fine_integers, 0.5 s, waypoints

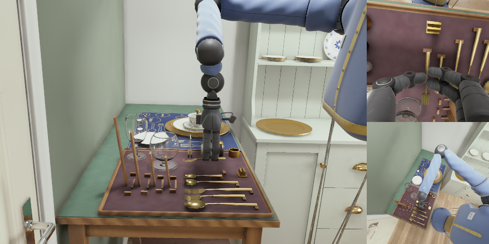R 550 23 60, -2 8 -100, -18 98 9, 0, tips 0 -13 159, 15 8 160, -15 8 160. Base. Camera 474 1110 510, 15 -95 -28, -99 -16 3
54961,2316,5995,2800,-31161,-1332,0,0,-1317,15867,1517,832,16028,-1517,769,15993,0,0,0

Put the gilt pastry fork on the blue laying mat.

56272,505,13995,2875,-31119,-1247,34,0,-117,15066,1517,-168,15428,-1517,-115,15478,-1,-3,-2
